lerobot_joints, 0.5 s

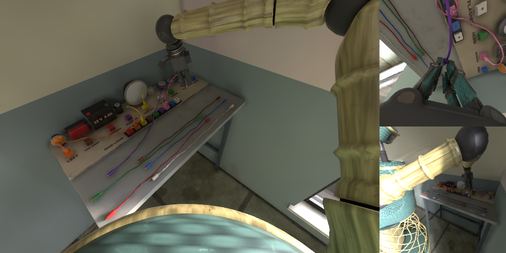R joints 120 15 65 92 -76 -83 -28, 776 42 174, 18 -23 -96, 98 16 14, 11. Torso joints 568. Base. Camera 130 2 566, 68 2 -74, 3 -100 0
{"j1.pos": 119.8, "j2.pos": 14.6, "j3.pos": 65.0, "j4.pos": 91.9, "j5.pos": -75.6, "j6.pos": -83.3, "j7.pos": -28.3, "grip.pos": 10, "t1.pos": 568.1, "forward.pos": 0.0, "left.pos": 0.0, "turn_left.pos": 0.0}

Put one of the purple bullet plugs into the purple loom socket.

{"j1.pos": 117.8, "j2.pos": 18.0, "j3.pos": 69.3, "j4.pos": 94.9, "j5.pos": -71.4, "j6.pos": -73.8, "j7.pos": -11.7, "grip.pos": 5, "t1.pos": 569.3, "forward.pos": 0.0, "left.pos": 0.0, "turn_left.pos": 0.0}
